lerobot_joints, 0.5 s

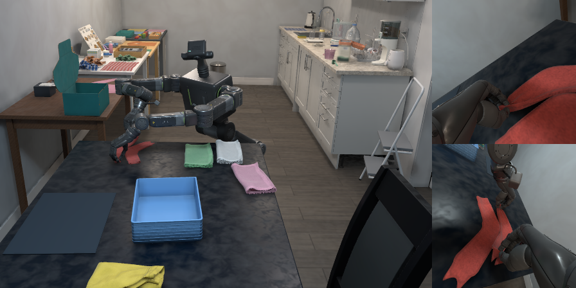R joints 103 36 -85 113 55 -79 68, 550 -71 821, 3 1 -100, 98 20 3, 0, tips 15 45 122, 21 57 126, 4 54 124, -13 51 121, -27 52 110. L joints 100 15 -88 52 84 -49 3, 740 41 776, 4 -3 -100, -81 58 -5, 0, tips 16 -44 121, 21 -59 125, 4 -58 124, -12 -55 122, -28 -57 109. Torso joints 133. Base. Camera 1905 1647 1632, -71 -60 -37, -65 76 2
{"right_j1.pos": 103.0, "right_j2.pos": 35.6, "right_j3.pos": -85.1, "right_j4.pos": 113.3, "right_j5.pos": 55.1, "right_j6.pos": -78.8, "right_j7.pos": 68.4, "right_grip.pos": 0, "right_thumb_x.pos": 14.5, "right_thumb_y.pos": 45.2, "right_thumb_z.pos": 121.9, "right_index_x.pos": 20.9, "right_index_y.pos": 56.5, "right_index_z.pos": 125.5, "right_middle_x.pos": 4.3, "right_middle_y.pos": 54.2, "right_middle_z.pos": 124.2, "right_ring_x.pos": -12.6, "right_ring_y.pos": 50.6, "right_ring_z.pos": 121.2, "right_little_x.pos": -27.4, "right_little_y.pos": 52.2, "right_little_z.pos": 109.5, "left_j1.pos": 100.3, "left_j2.pos": 14.9, "left_j3.pos": -87.6, "left_j4.pos": 52.4, "left_j5.pos": 84.3, "left_j6.pos": -48.8, "left_j7.pos": 2.8, "left_grip.pos": 0, "left_thumb_x.pos": 16.0, "left_thumb_y.pos": -44.2, "left_thumb_z.pos": 121.5, "left_index_x.pos": 21.3, "left_index_y.pos": -58.8, "left_index_z.pos": 125.0, "left_middle_x.pos": 3.8, "left_middle_y.pos": -58.3, "left_middle_z.pos": 123.8, "left_ring_x.pos": -12.4, "left_ring_y.pos": -55.0, "left_ring_z.pos": 121.6, "left_little_x.pos": -27.8, "left_little_y.pos": -57.1, "left_little_z.pos": 108.9, "t1.pos": 132.7, "forward.pos": 0.0, "left.pos": 0.0, "turn_left.pos": 0.0}

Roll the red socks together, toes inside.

{"right_j1.pos": 105.2, "right_j2.pos": 35.0, "right_j3.pos": -83.1, "right_j4.pos": 114.3, "right_j5.pos": 57.8, "right_j6.pos": -81.6, "right_j7.pos": 68.6, "right_grip.pos": 0, "right_thumb_x.pos": 17.2, "right_thumb_y.pos": 58.7, "right_thumb_z.pos": 115.8, "right_index_x.pos": 20.0, "right_index_y.pos": 44.8, "right_index_z.pos": 121.1, "right_middle_x.pos": 4.7, "right_middle_y.pos": 50.6, "right_middle_z.pos": 122.2, "right_ring_x.pos": -12.6, "right_ring_y.pos": 50.5, "right_ring_z.pos": 121.2, "right_little_x.pos": -27.4, "right_little_y.pos": 52.1, "right_little_z.pos": 109.5, "left_j1.pos": 104.7, "left_j2.pos": 17.8, "left_j3.pos": -85.3, "left_j4.pos": 56.6, "left_j5.pos": 84.9, "left_j6.pos": -54.3, "left_j7.pos": 4.1, "left_grip.pos": 0, "left_thumb_x.pos": 17.0, "left_thumb_y.pos": -57.2, "left_thumb_z.pos": 116.5, "left_index_x.pos": 20.3, "left_index_y.pos": -47.8, "left_index_z.pos": 121.0, "left_middle_x.pos": 3.9, "left_middle_y.pos": -55.9, "left_middle_z.pos": 122.9, "left_ring_x.pos": -12.4, "left_ring_y.pos": -55.0, "left_ring_z.pos": 121.6, "left_little_x.pos": -27.8, "left_little_y.pos": -57.0, "left_little_z.pos": 108.9, "t1.pos": 132.9, "forward.pos": 0.1, "left.pos": -0.1, "turn_left.pos": 0.0}
